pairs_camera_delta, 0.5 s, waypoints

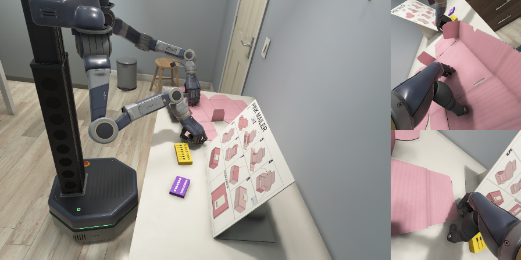R -15 55 1093, -17 80 57, 94 31 -16, 28, tips 16 17 107, 17 75 107, 6 43 74, -10 40 66, -22 39 60. L -40 -175 1385, -12 82 55, -25 -56 79, 96, tips 16 9 122, 21 -106 124, 4 -106 125, -13 -107 122, -28 -104 102. Base. Camera 660, 15 -81 -56

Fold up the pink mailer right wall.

R: position x=-3 y=-6 z=+9 rotation rx=+0.0 ry=-0.1 rz=+0.0 grip=+1 thumb thumb_x=+0 thumb_y=+0 thumb_z=+0 index index_x=-1 index_y=+2 index_z=+0 middle middle_x=+0 middle_y=+0 middle_z=+0 ring ring_x=+0 ring_y=+0 ring_z=+0 little little_x=+0 little_y=+0 little_z=+0 | L: position x=-7 y=+11 z=+10 rotation rx=+2.2 ry=-0.3 rz=+1.9 grip=-1 thumb thumb_x=+3 thumb_y=+0 thumb_z=+0 index index_x=+0 index_y=+0 index_z=+0 middle middle_x=+2 middle_y=+6 middle_z=+3 | base forward=+0 left=+0 turn_left=+0.0
